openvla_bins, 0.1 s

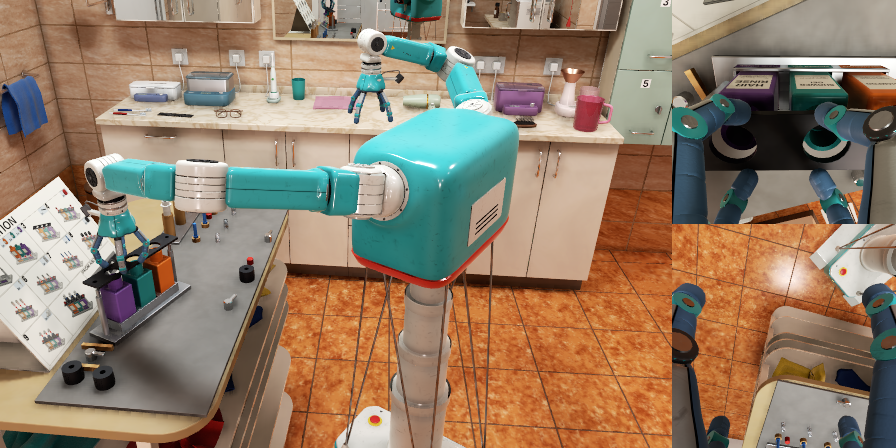R 104 -335 1812, 0 89 46, -59 37 -72, 126, tips 0 -73 123, 72 0 123, 0 72 123, -72 0 123. L -480 82 1340, 0 89 45, -30 -43 85, 60, tips 0 37 122, 38 0 123, 0 -37 123, -36 0 123. Base. Camera 868, 0 -88 -47

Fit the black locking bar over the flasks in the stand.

128 128 128 128 128 128 255 128 128 128 128 128 128 128 128 128 128 128 128 128 129 129 129 130 128 92 128 128 128 128 128 128 128 128 128 128 128 128 128 128 128
